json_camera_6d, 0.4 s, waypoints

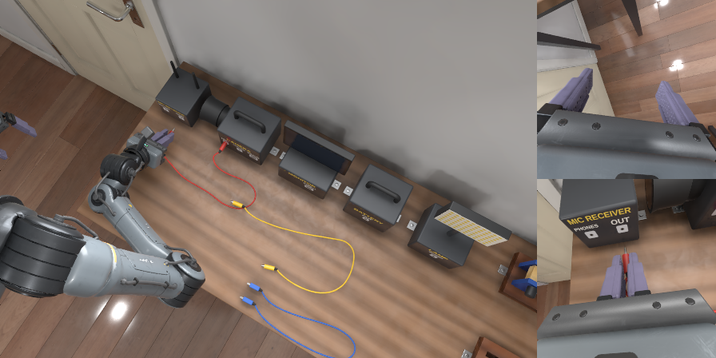R -289 -121 1261, 39 -47 79, 87 47 -15, 11. L -688 -99 1210, 32 34 88, -81 58 7, 94. Base. Camera 2110, -1 -28 -96
{"right": {"position": [-0.289, -0.121, 1.261], "rotation": [0.305, -0.744, -0.594, 0.868, 0.474, -0.148], "gripper": 0.011}, "left": {"position": [-0.688, -0.099, 1.210], "rotation": [0.485, 0.740, -0.466, -0.812, 0.579, 0.073], "gripper": 0.094}, "base": [0.000, 0.000, 0.000]}

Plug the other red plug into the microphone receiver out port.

{"right": {"position": [-0.280, -0.138, 1.267], "rotation": [0.305, -0.743, -0.595, 0.867, 0.475, -0.149], "gripper": 0.000}, "left": {"position": [-0.687, -0.099, 1.210], "rotation": [0.485, 0.739, -0.467, -0.812, 0.579, 0.074], "gripper": 0.094}, "base": [0.000, 0.000, 0.000]}
